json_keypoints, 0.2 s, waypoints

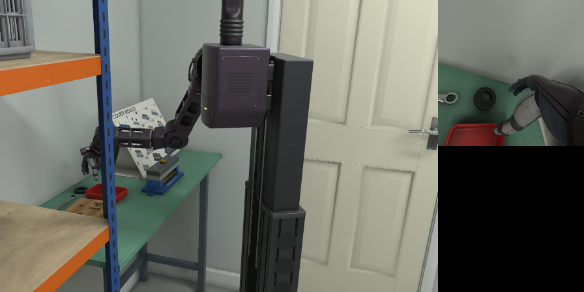R 471 -434 64, -1 0 -100, 48 -88 -1, 68, tips 12 0 105, 20 80 105, 6 80 105, -8 34 55, -18 33 50. Base. Camera 365 1139 663, -24 -93 -30, -97 24 4
{"arm": {"points": [472.2, -434.5, 184.4, 450.0, -395.7, 64.7, 492.3, -472.3, 64.0], "thumb": [12.2, -0.4, 104.8], "index": [20.2, 79.8, 105.3], "middle": [5.5, 79.6, 105.3], "ring": [-8.5, 33.8, 55.4], "little": [-17.8, 33.1, 50.2]}, "base": [0.0, 0.0, 0.000]}

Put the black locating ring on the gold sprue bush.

{"arm": {"points": [498.0, -430.4, 174.4, 482.1, -389.0, 54.5, 513.5, -471.4, 54.3], "thumb": [12.2, -0.5, 105.0], "middle": [5.7, 80.2, 104.8], "ring": [-8.6, 34.0, 54.8], "little": [-17.6, 33.2, 50.2]}, "base": [-0.1, -0.3, 0.000]}
